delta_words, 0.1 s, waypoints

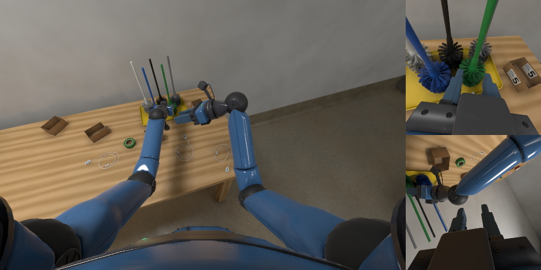R -87 480 419, -87 47 15, -31 -30 -90, 32. L -202 686 683, 3 55 83, 100 0 -3, 40. Base. Head 0 55. Camera 1641, 0 82 57, 100 0 0

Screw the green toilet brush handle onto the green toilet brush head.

R right 0 tipaway 0 L left 2 up 32 near 93 tipaway 0 B499501500 E499500
